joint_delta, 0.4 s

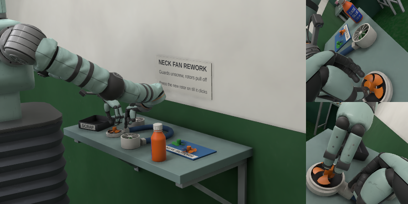R joints 56 13 -58 45 131 -80 -41, 442 29 32, -34 15 -93, 1 99 15, 0, tips 18 37 68, 15 38 104, 5 37 62. L joints 42 39 -61 105 70 -59 17, 393 34 55, 1 -2 -100, -41 91 -2, 18, tips 13 -24 104, 20 -55 105, 5 -55 105. Torso joints 429. Base. Camera -268 -1663 585, 43 87 -24, 89 -45 -4

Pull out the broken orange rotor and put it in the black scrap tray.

R498489500473498498484500t500500500i498508502m500500500 L487487495473483521482499t500500500i499500500m500500500
